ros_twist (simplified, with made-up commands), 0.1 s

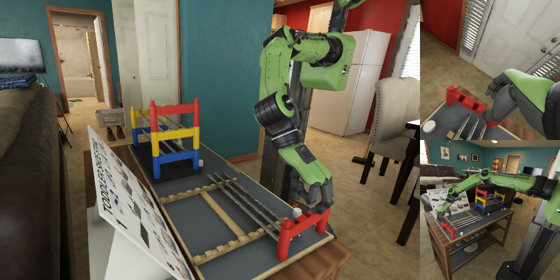R 352 -686 144, -2 11 -99, 99 -10 -3, 35, tips 15 22 124, 24 71 125, 6 72 126, -10 40 66. Base. Camera 532 -1136 441, -72 61 -34, 64 77 3

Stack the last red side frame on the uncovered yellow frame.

twist: {linear: {x: 0.003, y: 0.000, z: -0.077}, angular: {x: 0.00, y: 0.00, z: 0.00}}
gripper: {position: 0.035}
thumb: {thumb_x: 0.000, thumb_y: 0.000, thumb_z: 0.000}
index: {index_x: 0.000, index_y: 0.000, index_z: 0.000}
middle: {middle_x: 0.000, middle_y: 0.000, middle_z: 0.000}
ring: {ring_x: 0.000, ring_y: 0.000, ring_z: 0.000}
cmd_vel: {linear: {x: 0.000, y: 0.000}, angular: {z: 0.00}}
